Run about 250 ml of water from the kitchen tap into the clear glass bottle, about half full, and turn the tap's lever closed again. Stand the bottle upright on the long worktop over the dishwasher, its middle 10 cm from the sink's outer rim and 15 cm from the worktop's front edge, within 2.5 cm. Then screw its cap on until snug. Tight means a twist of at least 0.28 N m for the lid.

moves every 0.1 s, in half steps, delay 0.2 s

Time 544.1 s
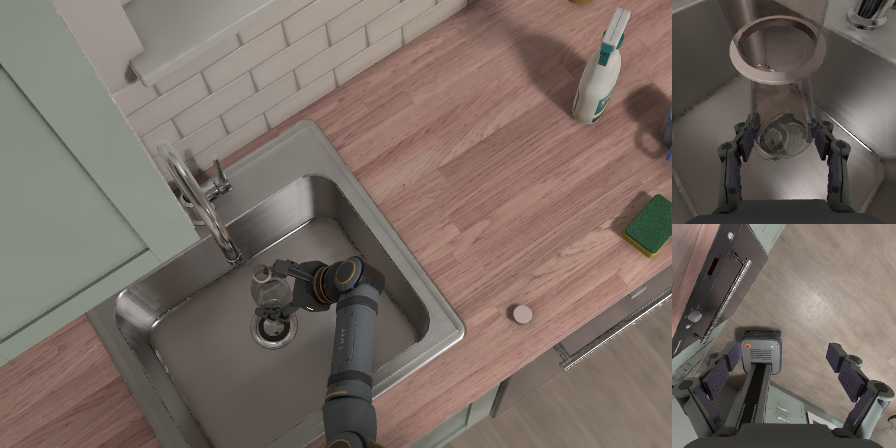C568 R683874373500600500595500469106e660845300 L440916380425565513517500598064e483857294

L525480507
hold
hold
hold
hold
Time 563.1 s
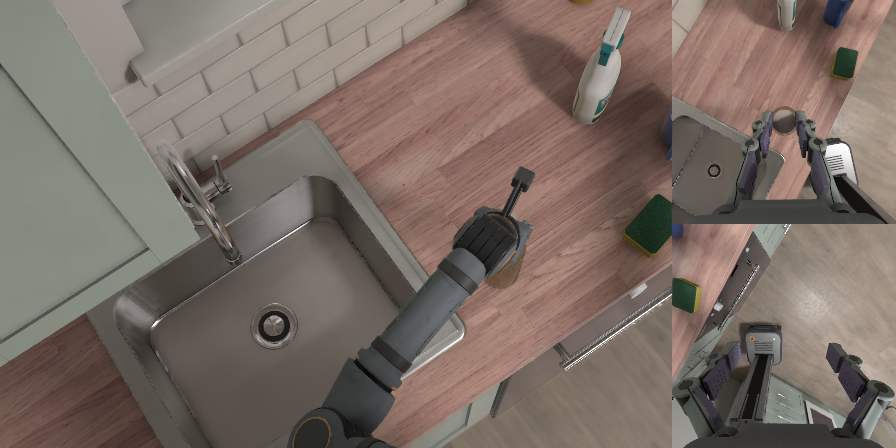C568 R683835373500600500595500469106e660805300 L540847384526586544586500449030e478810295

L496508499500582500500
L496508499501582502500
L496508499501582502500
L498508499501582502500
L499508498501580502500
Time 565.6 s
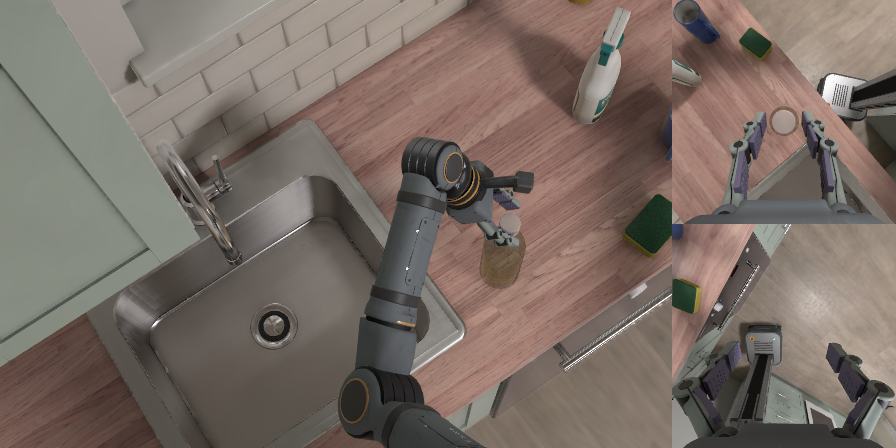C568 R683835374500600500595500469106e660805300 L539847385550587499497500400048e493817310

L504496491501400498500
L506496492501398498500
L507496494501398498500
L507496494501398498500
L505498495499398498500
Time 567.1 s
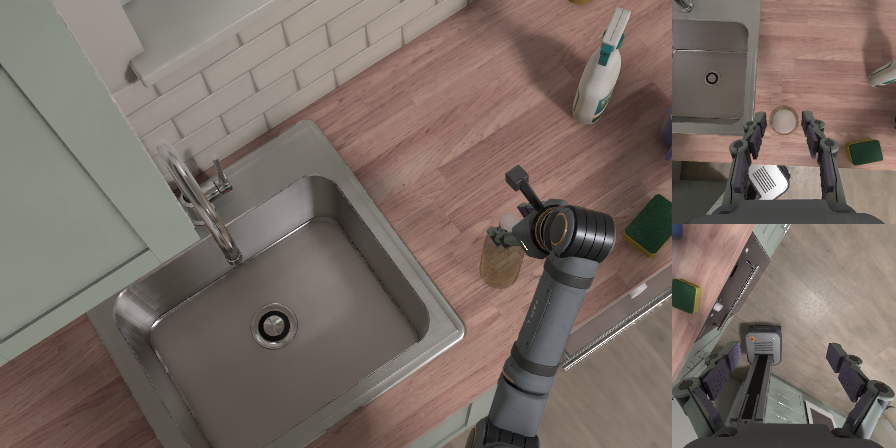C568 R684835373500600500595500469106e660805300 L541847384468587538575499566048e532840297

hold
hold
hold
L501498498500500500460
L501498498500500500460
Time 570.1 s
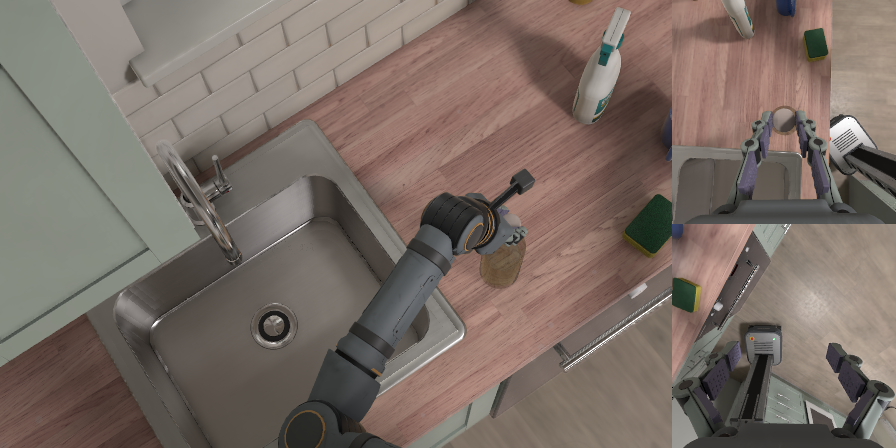C568 R683834372500600500595500469106e660805300 L539847384542586529557501418030e476805297

L499534502499576504500
L500534500499564504500
L500534500497552505500
L498534499497538505500
L498534499497530505500
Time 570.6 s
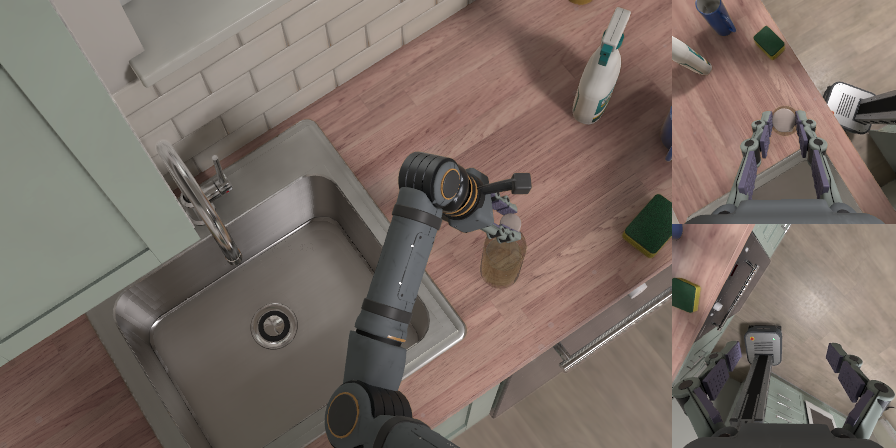C568 R684835373500600500595500469106e660805300 L539847385552586503504501400030e489815306

L497532497497524505500
L497532497497518505500
hold
hold
L497532497499502504500
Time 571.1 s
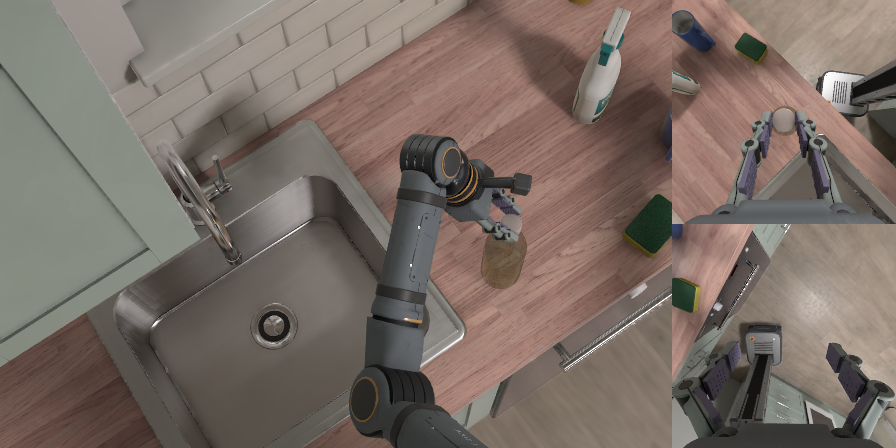C568 R684835372500600500595500469106e660805300 L539847385551586493484501401030e496817312

hold
hold
L498534499497508505500
L498536499497512505500
hold
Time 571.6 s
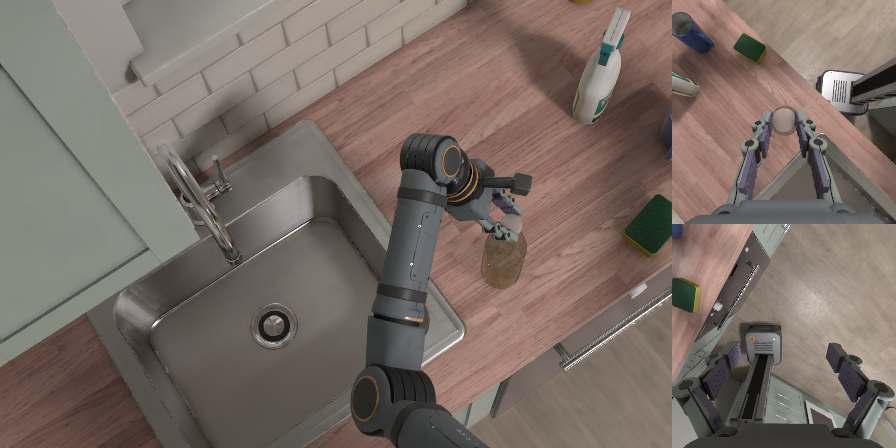C568 R684835372500600500595500469106e660805300 L539847385551586492483501401030e496817312

L496536499499506504500
hold
hold
hold
L497524497
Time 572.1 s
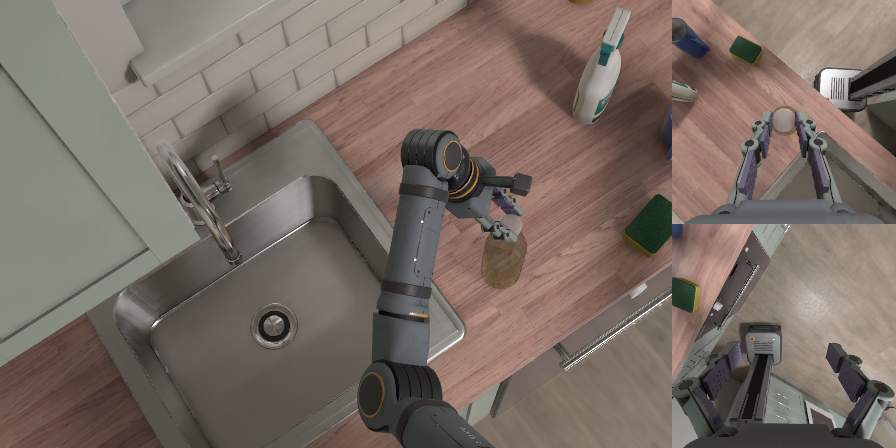C568 R684835372500600500595500469106e660805300 L539847385550586490478501403030e498818314

L497514497499502504500
L499506496
L499500496499504504500
L500498494
hold
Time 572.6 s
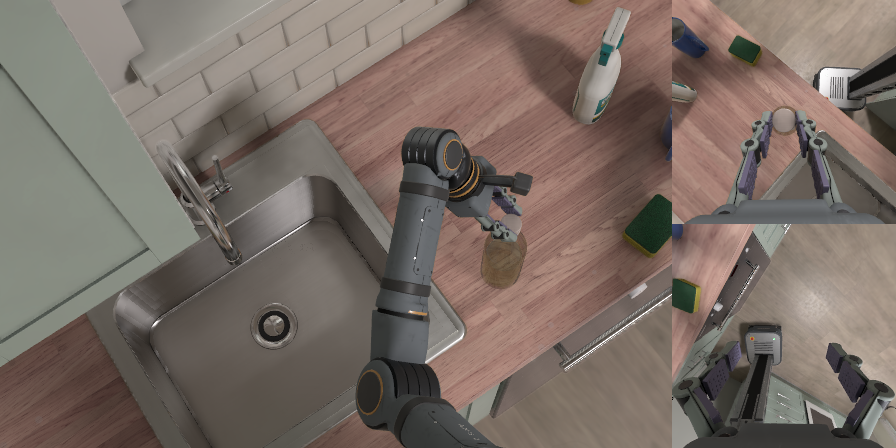C568 R683835373500600500595500469106e660805300 L539847386550586489477501403030e498818314

hold
hold
hold
hold
hold
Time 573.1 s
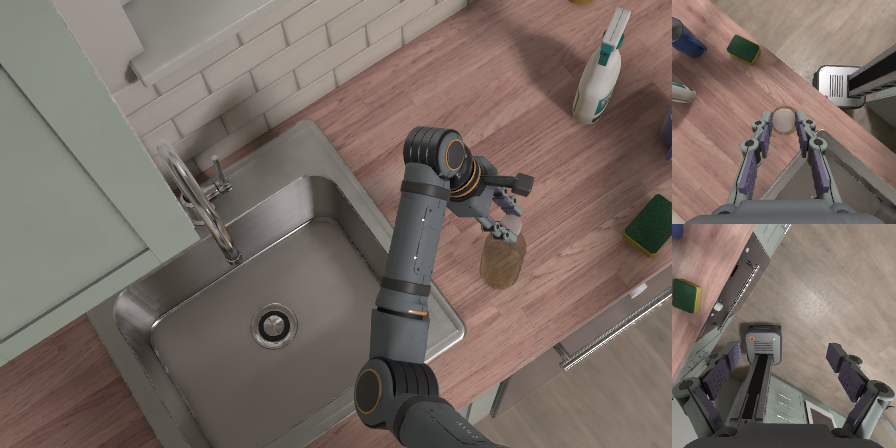C568 R683835373500600500595500469106e660805300 L539847385549587489476501403030e498818313

L499510498
L498522499498502501500
L498534499498506501500
L498542499499510502500
L501544502499514502500
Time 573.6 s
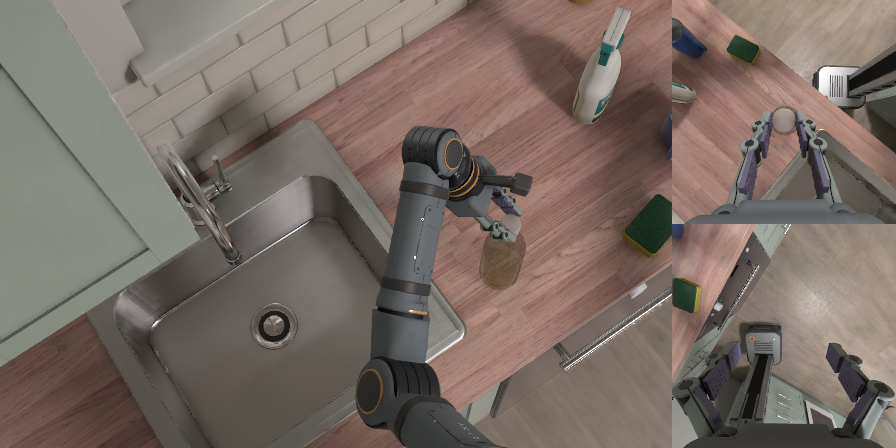C568 R683834372500600500595500469106e660805300 L539847385549586488474501403030e499818314

L501544502497516503500
hold
hold
hold
hold
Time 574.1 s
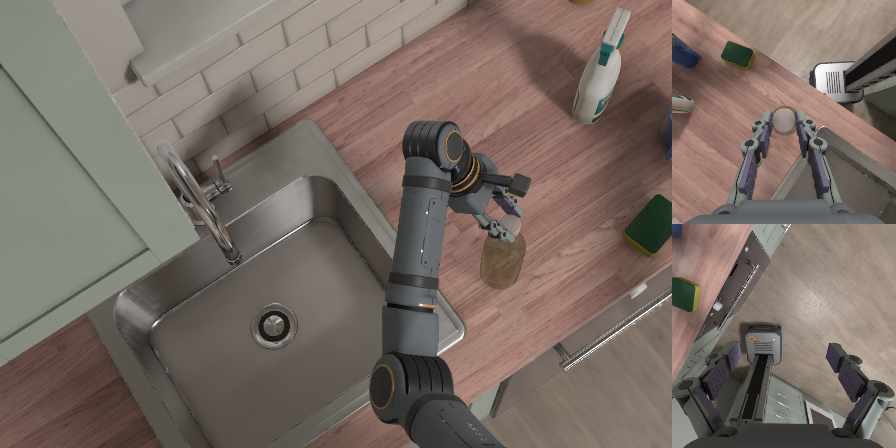C568 R684835372500600500595500469106e660805300 L539848385549586484466501406030e502817317

L499528498
L501514498499502504500
L501502496
L503494495
L502492493
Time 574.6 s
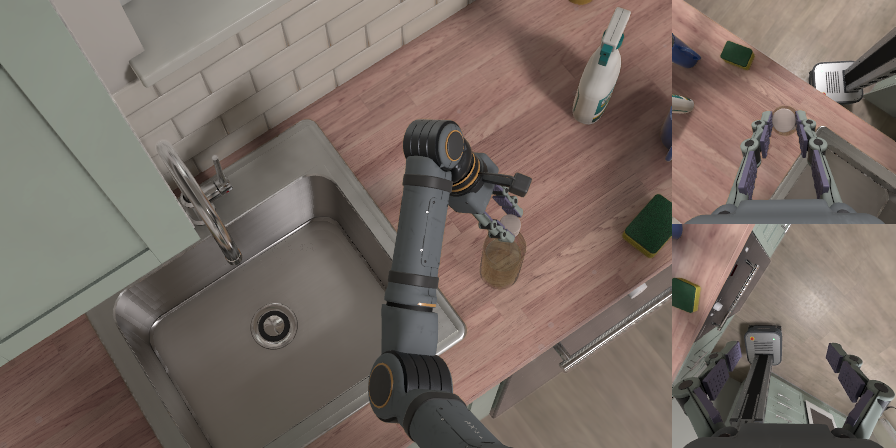C568 R683835373500600500595500469106e660805300 L539848386548586483466501406030e502818317

hold
L500492492501502502500
hold
hold
hold
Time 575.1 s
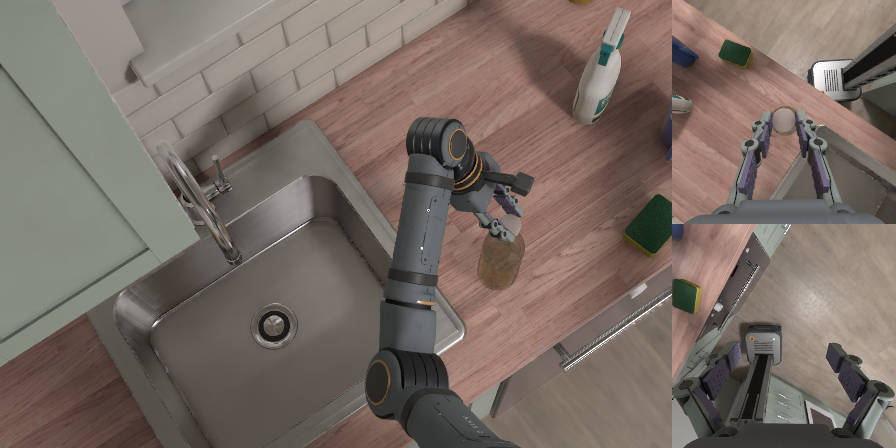C568 R683835373500600500595500469106e660805300 L539847385547587483465500406030e501818316

L501498498500500500540
hold
hold
hold
hold
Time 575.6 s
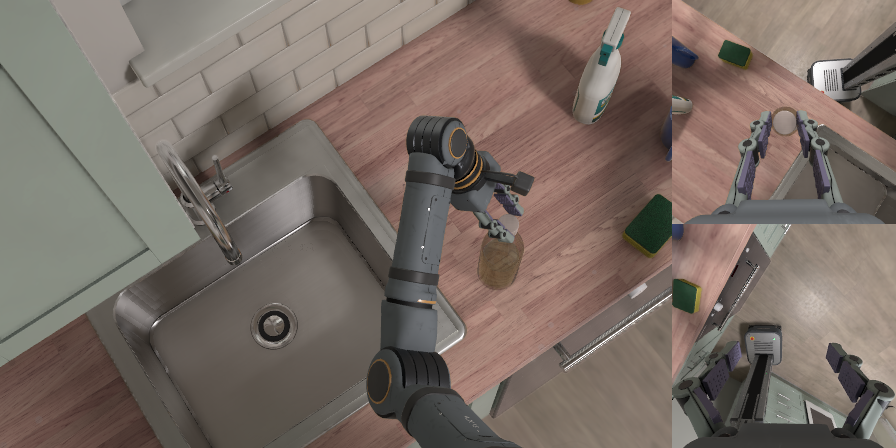C568 R683835374500600500595500469106e660805300 L539847386547587482465500406038e502818317

hold
hold
hold
L501494496
L497480497
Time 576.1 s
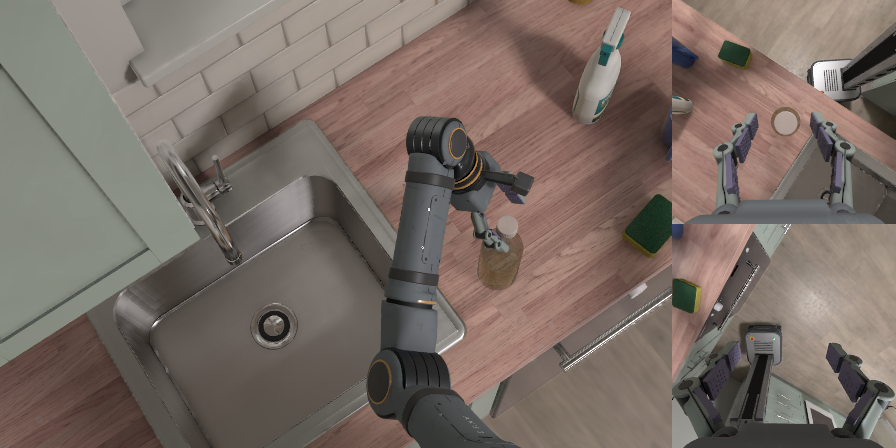C568 R683835373500600500595500469106e660805300 L539847385547587482465500406070e502818317

L489462499500498500500
L477444507499490496500
L466434512498480492500
L458436514499470490500
L458444512499468490500
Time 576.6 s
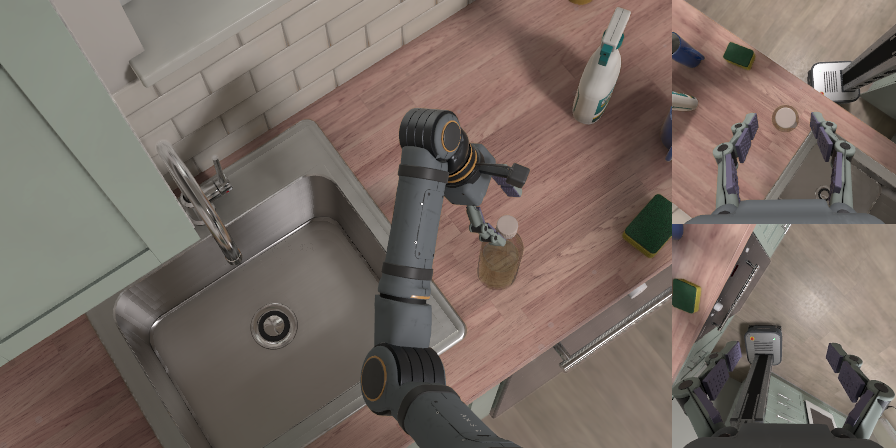C568 R683835373500600500595500469106e660805300 L536840387548586484468500405070e500815318

L463458510497472490500
L473468508498478492500
L487480504498486494500
hold
hold
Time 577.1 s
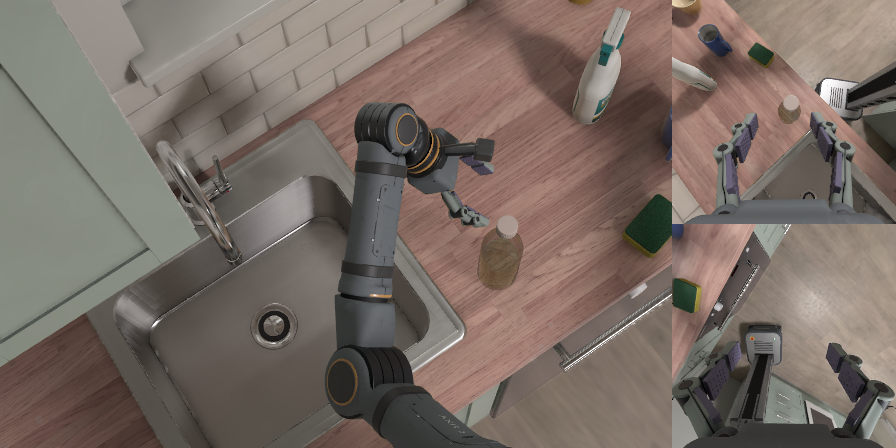C568 R683835373500600500595500469106e660805300 L528830390557582494489500401070e490807316

hold
hold
hold
hold
L500498494
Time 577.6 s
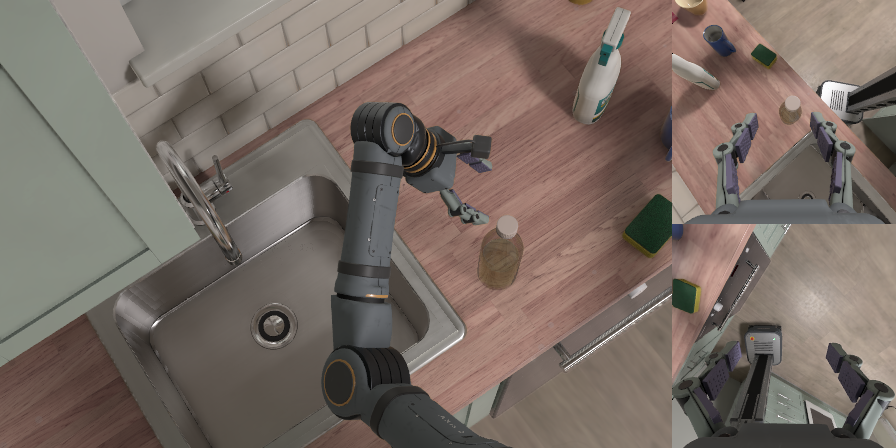C568 R683835373500600500595500469106e660805300 L528829390558582494490500400070e488806315

hold
L502498493
hold
hold
hold
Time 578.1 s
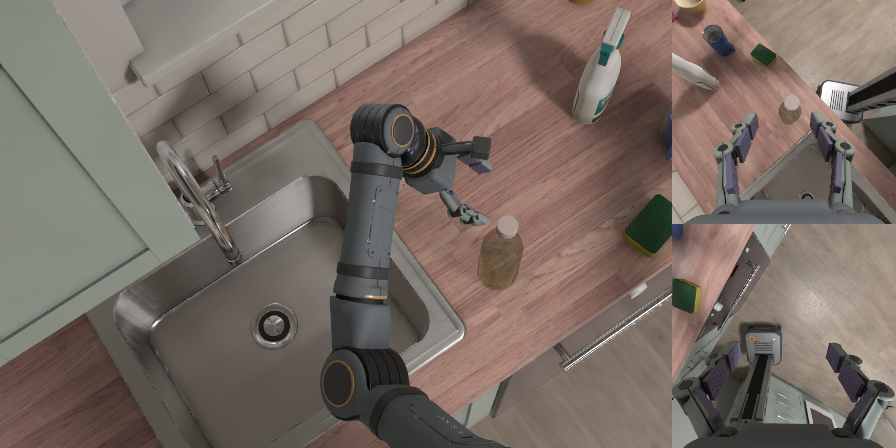C568 R683835373500600500595500469106e660805300 L528829390557582494490500400070e488806315

hold
hold
hold
hold
hold
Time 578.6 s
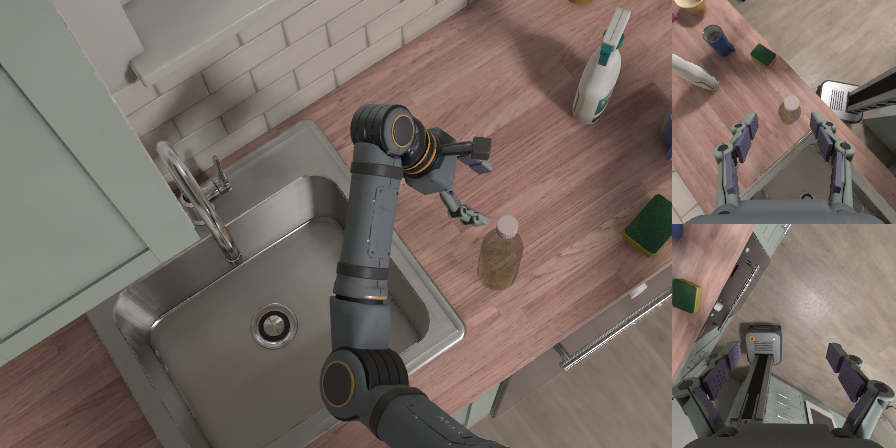C568 R683835373500600500595500469106e660805300 L528829390557582494490500400070e488806315

hold
hold
hold
hold
hold
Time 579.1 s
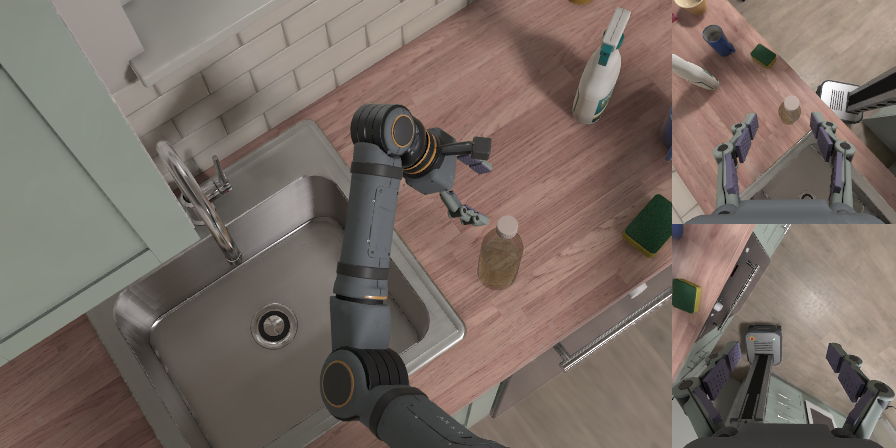C568 R683835373500600500595500469106e660805300 L528829390557582494490500400070e488806315

hold
hold
hold
hold
hold
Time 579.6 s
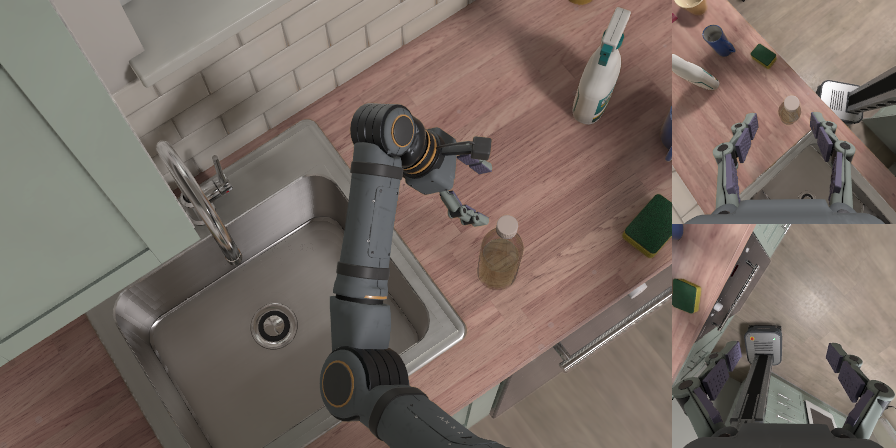C568 R683835373500600500595500469106e660805300 L528829390557582494490500400070e488806315

done
